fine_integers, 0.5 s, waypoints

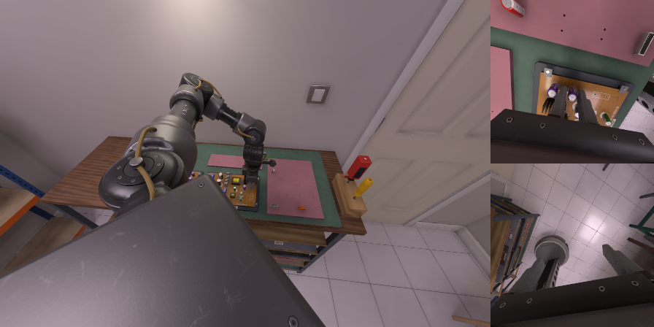R 451 -444 385, 0 0 -100, 0 -100 0, 110. L 401 427 49, 0 0 -100, -67 -75 0, 21. Base. Head 54 47. Camera 98 65 688, 40 56 -73, 81 -59 0
45123,-44397,38513,31416,-13,-9,11000,40071,42722,4908,-29318,11191,14,2072,0,0,0,9418,8125

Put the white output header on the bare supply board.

45108,-44407,38527,31415,-12,0,11000,40620,38101,8901,-29322,11190,-1,2072,-4,2,-2,9391,8128
